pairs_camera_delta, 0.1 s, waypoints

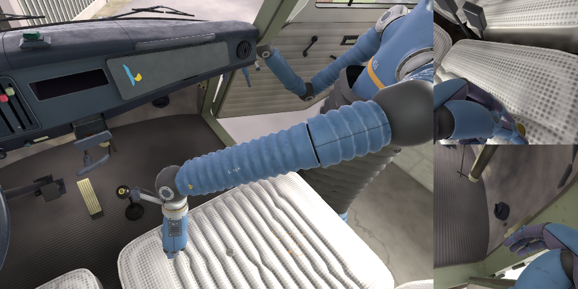R 114 -339 1339, -9 66 74, -96 -24 10, 116, tips 15 -27 139, 23 111 142, 6 111 142, -11 111 137. L -132 281 721, -12 47 88, -10 -88 46, 7, tips 17 -26 144, 15 -61 142, 6 -35 81, -9 -32 70. Camera 752, 9 -66 -74

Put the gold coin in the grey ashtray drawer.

R: position x=+0 y=+0 z=+0 rotation rx=-0.1 ry=-0.1 rz=+0.0 | L: position x=+1 y=+0 z=+2 rotation rx=+0.1 ry=+0.1 rz=+0.0 grip=-1 thumb thumb_x=-1 thumb_y=+6 thumb_z=-2 index index_x=+0 index_y=-1 index_z=+1 middle middle_x=+0 middle_y=+0 middle_z=+0 ring ring_x=+0 ring_y=+0 ring_z=-1
